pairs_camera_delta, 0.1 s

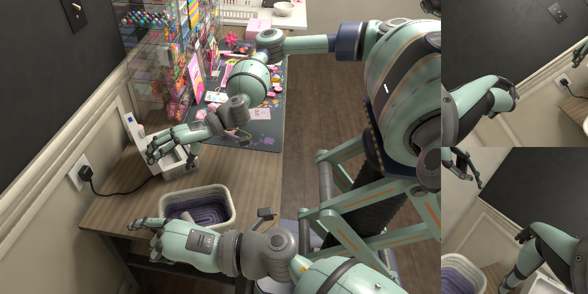R -129 42 720, -54 74 40, -74 -19 -64, 96, tips 15 -9 124, 21 104 125, 4 103 125, -12 104 122. L -109 183 497, -59 48 65, 78 53 32, 0, tips 33 -78 94, 29 -110 121, 5 -41 64, -10 -37 59. Camera 731, -1 -71 -71

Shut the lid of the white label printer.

R: position x=-20 y=-14 z=+17 rotation rx=+0.0 ry=+1.0 rz=+0.9 grip=-7 thumb thumb_x=+0 thumb_y=+5 thumb_z=+0 index index_x=+0 index_y=-5 index_z=+0 middle middle_x=+0 middle_y=-4 middle_z=+0 ring ring_x=+0 ring_y=-5 ring_z=+0 | L: position x=+0 y=+0 z=+0 grip=+1 index index_x=+0 index_y=+0 index_z=+0 middle middle_x=+0 middle_y=+0 middle_z=+0 ring ring_x=+0 ring_y=+0 ring_z=+0
